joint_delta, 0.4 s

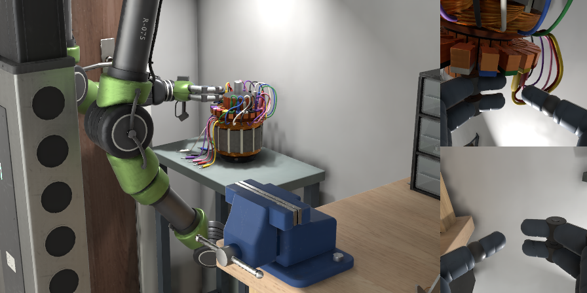R joints 4 -22 62 -141 -57 66, 391 -283 -1, 100 7 0, -7 100 1, 14, tips 0 -16 130, 12 15 131, -12 15 131. L joints 28 -12 93 -84 35 -5, 539 239 169, 68 -74 0, 73 67 -12, 14, tips 0 16 130, 12 -15 131, -12 -15 131. Torso joints 665. Base. Camera -619 -1353 672, 55 77 -32, 81 -59 -1

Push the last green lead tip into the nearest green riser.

R500500499500500500500t500500500i500500500m500500500 L522480524493499508499t500500500i500500500m500500500 B500500500
